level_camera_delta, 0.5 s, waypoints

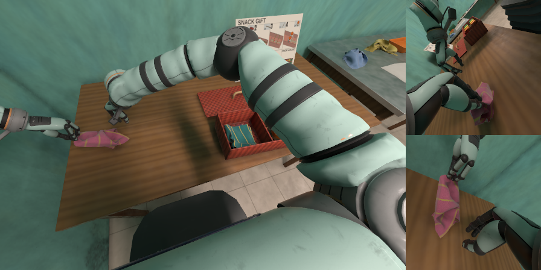R -288 427 315, 0 100 0, -91 1 42, 15, tips 12 25 104, 19 52 107, 3 52 105. L -427 424 230, 1 100 0, -88 1 -48, 0, tips 11 -34 105, 17 -40 105, 3 -41 106. Base. Head -17 52. Camera 543, 4 86 51, 100 -4 0

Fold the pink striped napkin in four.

R493512495501520500509t501496500i499506498m500505500 L500503501500500500501t504482493i499510496m501506497 B500500500
